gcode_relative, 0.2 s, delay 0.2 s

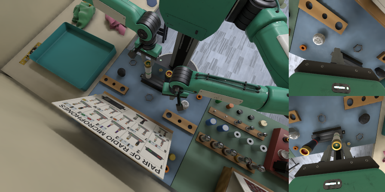R 418 -56 192, 1 -1 -100, 0 -100 1, 37. L 492 133 109, 0 1 -100, 39 -92 -1, 0. Base. Camera 735 149 745, -26 -21 -94, -54 84 -4

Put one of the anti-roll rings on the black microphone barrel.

T1 G91 G1 X-10.1 Y-28.8 Z2.4 A0.2 B0.4 C0.0 S0.3
T2 G91 G1 X4.2 Y-19.1 Z-9.1 A-0.1 B0.0 C5.4 S0.3
